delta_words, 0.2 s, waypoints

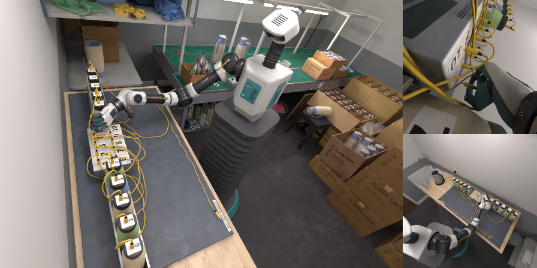R -374 729 705, -88 35 -31, 31 -5 -95, 0, tips 18 38 106, 18 58 108, 7 45 63, -10 43 56, -22 42 51. Base. Camera 870, 15 68 71, 98 -21 0

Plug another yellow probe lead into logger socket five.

R down 5 tipaway 2 tipright 2t500506497i501494497m500500500r500500500l501499501
